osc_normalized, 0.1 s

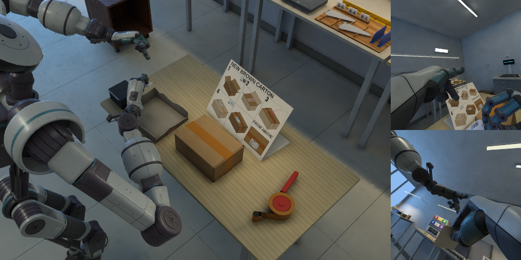R 561 34 292, 74 51 -45, 37 24 90, 0, tips 21 46 153, 30 61 154, 6 65 153. L 629 95 368, 13 -72 -68, -71 42 -57, 0, tips 81 -107 104, 24 -71 157, 9 -54 93. Base. Camera -133 -1112 1483, 43 49 -75, 74 -67 -1

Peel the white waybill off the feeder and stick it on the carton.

[0.019, -0.121, 0.007, -0.001, -0.009, 0.091, 1.00, 0.001, 0.013, -0.009, -0.003, -0.009, -0.005, 0.005, -0.010, -0.003, -0.006, -0.116, -0.027, 0.031, -0.009, -0.039, 1.00, -0.012, 0.012, -0.007, 0.000, 0.000, 0.000, 0.000, 0.000, 0.000, 0.000, 0.000, 0.000]
